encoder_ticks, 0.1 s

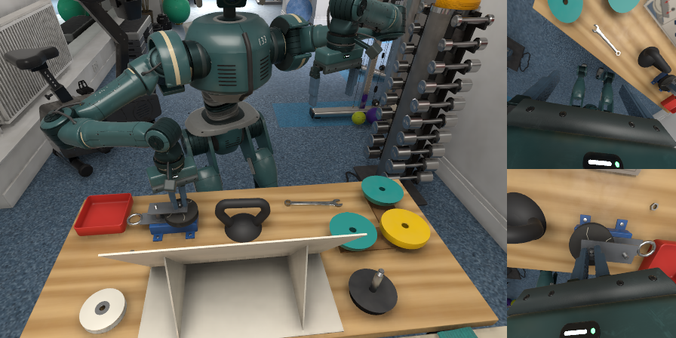R joints 36 71 -37 124 -102 99 49, 357 -320 88, 1 1 -100, -7 -100 -1, 12. L joints 110 31 -81 101 -68 106 -106, 404 103 311, 0 0 -100, 0 -100 0, 110. Torso joints 377. Base. Camera 935 -423 655, -68 38 -63, 49 87 0
2460,2852,1631,3464,882,3173,2604,12,3305,2405,1130,3195,1270,3250,842,110,377,0,0,2048

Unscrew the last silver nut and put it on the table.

2472,2859,1618,3465,889,3170,2315,0,3305,2406,1131,3196,1271,3250,842,110,377,0,0,2048
